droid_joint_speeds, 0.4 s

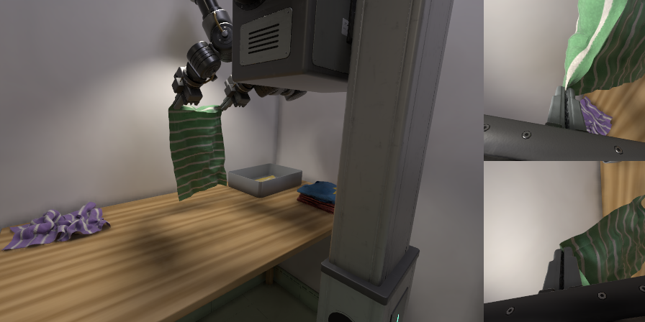R joints 69 26 -98 135 30 -110 159, 509 -102 406, 82 -1 -57, -57 0 -82, 2. L joints 119 -19 -139 135 -79 -46 160, 510 101 407, 82 -1 -58, -58 0 -82, 2. Torso joints 945. Base. Camera -257 497 391, 72 -66 -21, -67 -74 2

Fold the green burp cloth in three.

[-0.12, 0.03, 0.18, -0.21, 0.23, 0.19, -0.42, 1.00, -0.08, 0.33, 0.07, -0.26, 0.21, -0.06, -0.65, 1.00, 0.000, 0.000, 0.000, 0.000]
